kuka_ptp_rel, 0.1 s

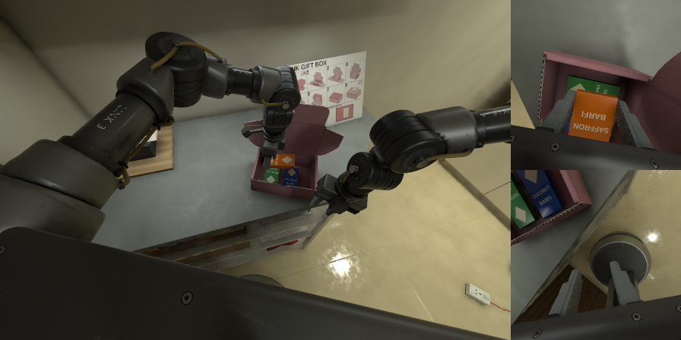R joints 100 26 -113 133 -59 -10 23, 388 -127 143, 4 20 -98, -19 -96 -21, 40. L joints 94 0 -112 74 -74 8 74, 562 57 111, 1 7 -100, 100 0 1, 55. Torso joints 827. Base. Head 11 54. Camera 122 15 653, 57 12 -81, 20 -98 0

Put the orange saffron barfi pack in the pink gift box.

R: PTP_REL {A1 1.68, A2 -0.14, A3 0.73, A4 0.62, A5 -0.37, A6 1.72, A7 1.23}
L: PTP_REL {A1 -0.24, A2 -4.34, A3 -4.21, A4 -4.89, A5 -0.57, A6 3.21, A7 -1.21}
L: GRIP(45.5)
SET_torso({t1 -11.7})
